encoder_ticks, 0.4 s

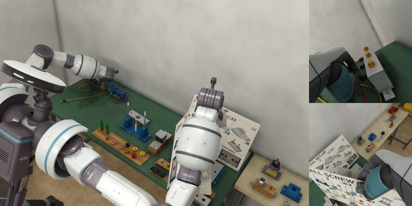R joints 126 97 -59 108 -83 100 -86, 509 -584 1288, 27 61 -75, 39 -78 -49, 0, tips 20 49 153, 29 65 153, 5 66 154. L joints 121 35 -121 77 61 -99 138, 829 406 840, 2 26 -97, 3 -97 -26, 0, tips 18 -52 134, 27 -69 136, 9 -56 78. Torso joints 419. Base. Camera -432 -896 2150, 66 40 -63, 56 -83 6
3478,3155,1375,3282,1102,3187,1065,0,20,49,153,29,65,153,5,66,154,3427,2444,676,2928,2747,918,3621,0,18,-52,134,27,-69,136,9,-56,78,419,0,0,2048

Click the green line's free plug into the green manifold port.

3477,3152,1374,3279,1103,3188,1065,0,27,93,129,29,39,139,7,51,145,3428,2456,679,2949,2739,916,3623,0,26,-60,125,30,-58,128,9,-55,84,419,1,0,2046
